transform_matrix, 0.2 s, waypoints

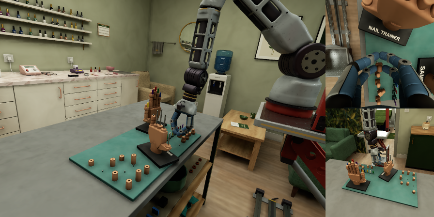R 564 205 90, 9 19 -98, 99 2 10, 0, tips 18 -7 146, 18 6 146, -18 13 146, -18 -14 147. Camera 269 859 412, 49 -82 -30, -84 -53 9
matrix: -0.037 0.995 0.093 0.564 0.982 0.019 0.187 0.205 0.184 0.098 -0.978 0.090; gripper: 0.000; thumb: 0.018 -0.007 0.146; index: 0.018 0.006 0.146; middle: -0.018 0.013 0.146; ring: -0.018 -0.014 0.147

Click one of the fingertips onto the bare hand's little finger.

matrix: -0.105 0.991 0.079 0.573 0.973 0.086 0.212 0.210 0.203 0.100 -0.974 0.120; gripper: 0.001; thumb: 0.018 -0.003 0.145; index: 0.018 0.001 0.144; middle: -0.018 0.008 0.144; ring: -0.018 -0.008 0.145
